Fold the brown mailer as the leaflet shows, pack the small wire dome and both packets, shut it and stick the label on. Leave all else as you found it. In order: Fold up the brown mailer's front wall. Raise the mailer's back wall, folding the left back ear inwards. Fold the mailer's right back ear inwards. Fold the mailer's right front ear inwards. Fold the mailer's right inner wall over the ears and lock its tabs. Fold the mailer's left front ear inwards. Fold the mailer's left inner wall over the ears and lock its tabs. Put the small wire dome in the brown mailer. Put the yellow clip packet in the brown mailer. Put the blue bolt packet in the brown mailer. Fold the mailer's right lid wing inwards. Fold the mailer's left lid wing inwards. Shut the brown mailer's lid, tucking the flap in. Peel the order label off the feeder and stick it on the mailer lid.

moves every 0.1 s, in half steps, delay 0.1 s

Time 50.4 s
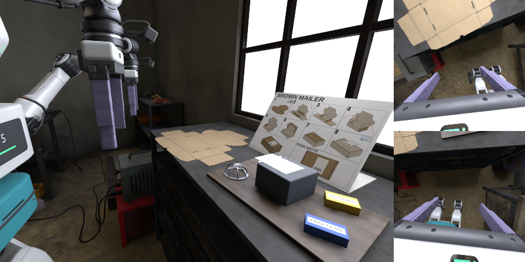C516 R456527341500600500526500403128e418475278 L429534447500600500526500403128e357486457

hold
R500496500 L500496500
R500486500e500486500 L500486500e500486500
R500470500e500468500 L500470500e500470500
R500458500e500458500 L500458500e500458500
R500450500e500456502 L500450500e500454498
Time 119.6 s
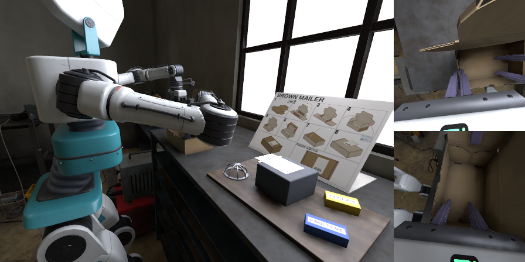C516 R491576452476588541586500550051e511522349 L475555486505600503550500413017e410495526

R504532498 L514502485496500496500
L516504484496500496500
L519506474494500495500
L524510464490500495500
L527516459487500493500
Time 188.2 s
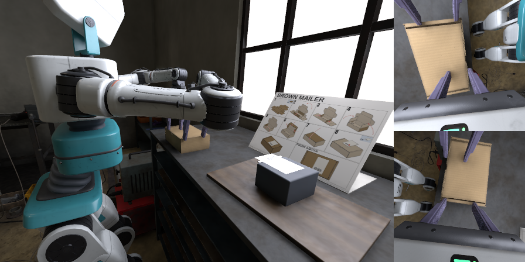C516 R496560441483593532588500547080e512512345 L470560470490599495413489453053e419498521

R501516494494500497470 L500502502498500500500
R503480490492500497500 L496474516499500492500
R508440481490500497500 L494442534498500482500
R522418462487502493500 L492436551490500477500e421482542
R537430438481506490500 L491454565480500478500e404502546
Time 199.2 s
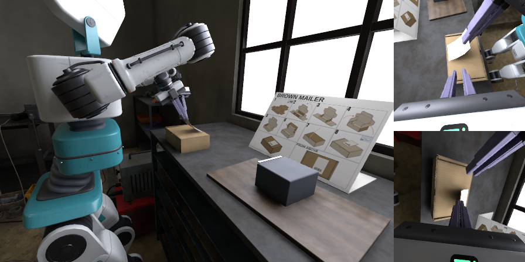C516 R485547461544587524576450541000e498474385 L482549487525585453412500453013e393506533

R487536493 L529504473
R492528495 L523504474496500498500
R496516498 L517506478
L514506481
L512506479
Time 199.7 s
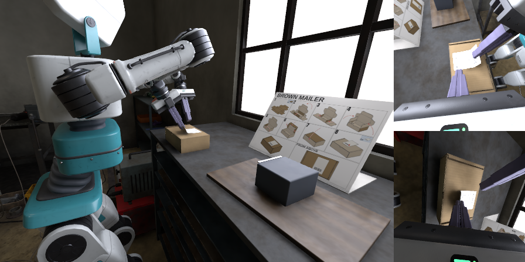C516 R482555460544587524576450541000e498477387 L489550480527582450412500453000e399508531

R500500500 L513510475
L515514470
L518518466
L513524473e515504494
L508530483e506508497
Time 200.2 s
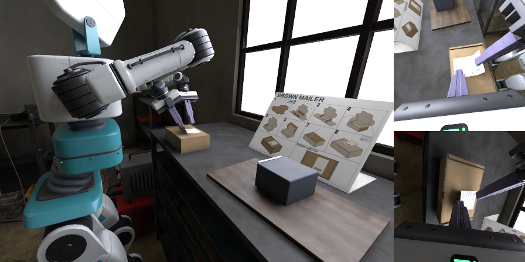C516 R482555460544587524577450541000e498477387 L493553473527582450412500453000e404509529

L505532492e502512498
L502532496e498514500
L500522500
hold
hold
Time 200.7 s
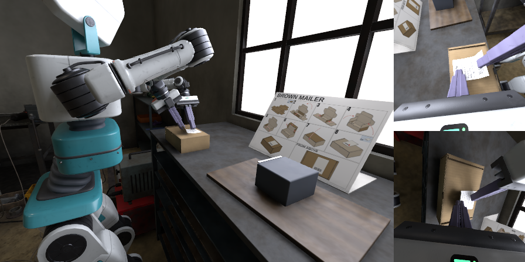C516 R482555460544587524576450541000e498477387 L495558470528582449412501453000e405511529

hold
R498500498498500504540
R497502494495500508540
R495504491492500515540 L500522500
R495506487487500525540
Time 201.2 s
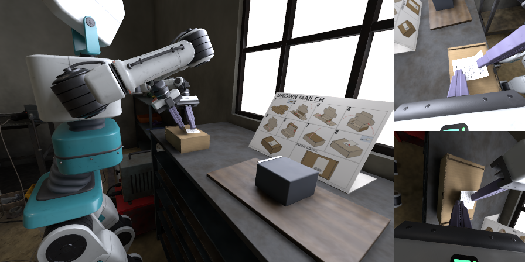C516 R482555460542588523577452541000e498477387 L494558470528581449412501453000e405511529

R496508485480500536540 L500522502
R505510489477502544540
R507512493477500546540
R505516494477500542530
R502522498485500530500
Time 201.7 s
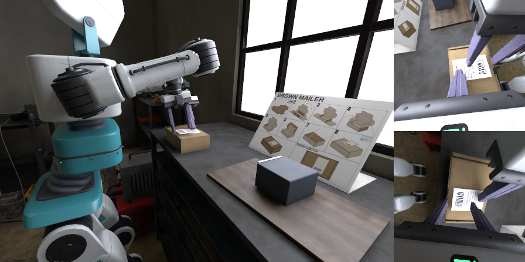C516 R481557457512599506587487547080e503485383 L495558470528581449412501453000e405511529

R500524500490500519500
R490516495
R479512488
R470512483498500504500e500496496
R466512480
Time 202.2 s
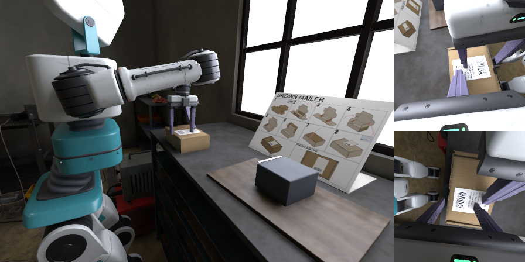C516 R480560456497600499588503547091e504490385 L494558470528581449412501453000e405511529

R464512480
R462512480
R464512480
R464510480
R464510480
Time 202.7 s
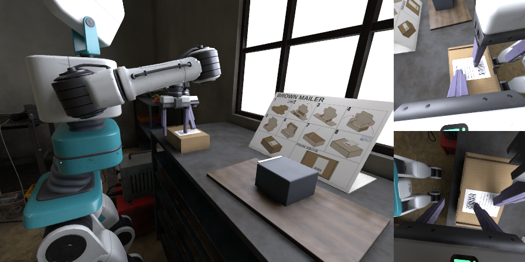C516 R473560452498600499588502547092e504488383 L494558470528581449412501453000e405511529

R466510482
R475510487
hold
hold
hold
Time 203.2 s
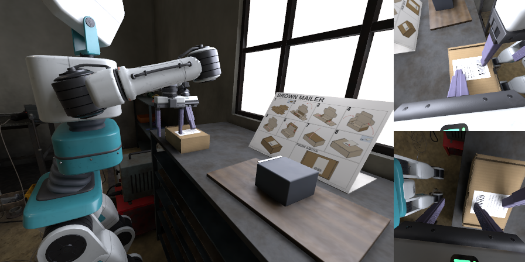C516 R468560449498600499588503547092e504488383 L494558470528581449412501453000e405511529

R501472508500500504518 L500484502502500502540
R512436519504500500500 L495448508502500502540
R530418519508500499500e496462481 L475430525506500503540
R544422507510500501500e504468466 L449444545510500505540e462462516
R559434492510500503500e511480451 L440454554510500505540e450466519
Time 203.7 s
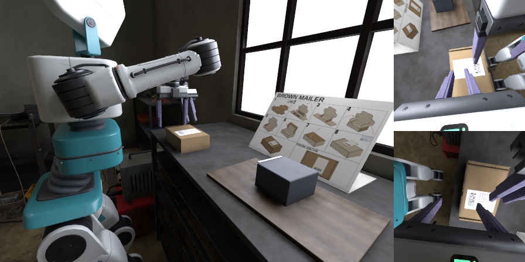C516 R473545452497600504588501547110e503482380 L489547475526584452412500453050e402505530

R570446482510500505500 L440458556510500505540e452472515
R575450478510500505500 L440460556510500505539e450474513
R569454479510500503500 L440458556509500507500e457478509
R542472486 L439460558511502507500e457480507
R515492496 L444462552510502505500
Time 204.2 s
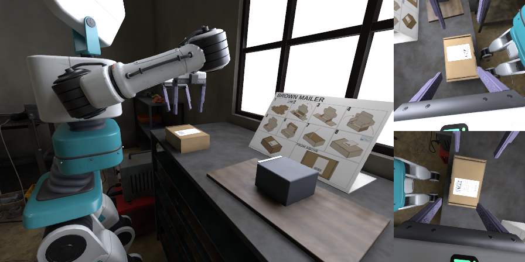C516 R490533447493599512588500547110e506481368 L474537489522589459412500453109e390500533

R502500500500500500500 L464478532506500505500
L487492513
R500502500
hold
hold
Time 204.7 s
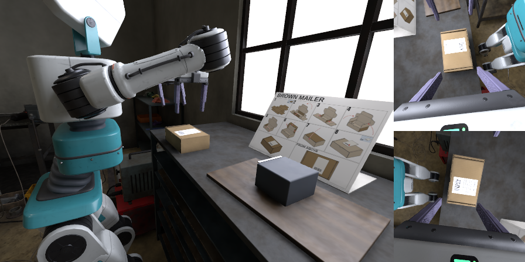C516 R490532447493599512588500547110e507481366 L468532495520591463412500453109e385497534

hold
L502502498
R498502502
hold
hold
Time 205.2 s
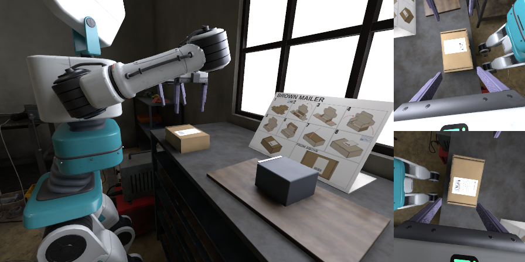C516 R490533448493599512588500547110e507481366 L468533495520591463412500453109e385497534

hold
hold
hold
hold
hold
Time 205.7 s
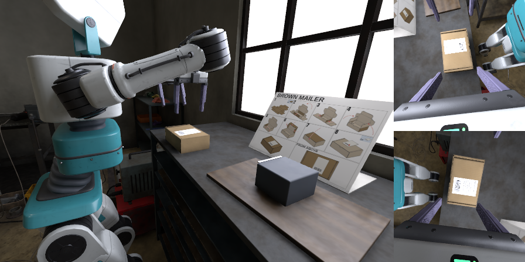C516 R490533448493599512588500547110e507481367 L468533495520591463412500453109e385497534

hold
hold
hold
hold
hold
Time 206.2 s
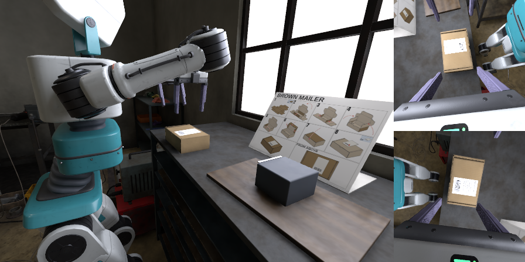C516 R490533448493599512588500547110e507481367 L468533495520591463412500453109e385497534

done
